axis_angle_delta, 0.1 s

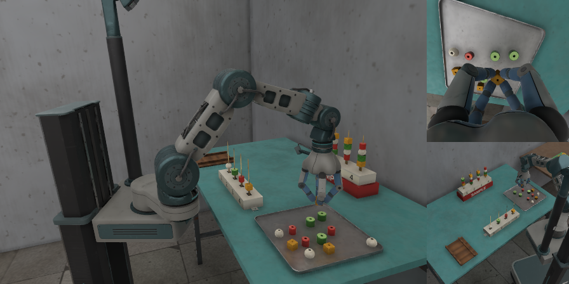R 591 19 117, 0 0 -100, 98 -18 0, 19, tips 0 -20 156, 19 0 156, 0 18 157, -18 0 156. Base. Camera 354 -828 574, -10 95 -29, 99 9 -6

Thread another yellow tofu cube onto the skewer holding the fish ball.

position: -3.3 4.3 1.7; rotation: 0.00 0.00 1.00 3.5; gripper: 0.4; thumb: 0.0 0.3 -0.2; index: -0.7 0.0 -0.3; middle: 0.0 -0.8 -0.4; ring: 0.7 0.0 -0.4
base: 0.0 0.0 0.0
